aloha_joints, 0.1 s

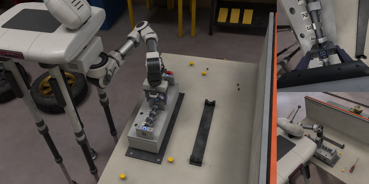R joints -72 102 71 138 68 93 21, 540 0 992, 0 0 -100, 100 1 0, 80. Torso joints 615. Base. Camera 901 -947 1997, -32 66 -68, 93 34 -11
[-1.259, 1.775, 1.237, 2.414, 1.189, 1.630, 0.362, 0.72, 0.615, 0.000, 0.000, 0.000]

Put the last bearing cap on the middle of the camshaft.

[-1.259, 1.775, 1.237, 2.414, 1.188, 1.630, 0.363, 0.86, 0.615, 0.000, 0.000, 0.000]
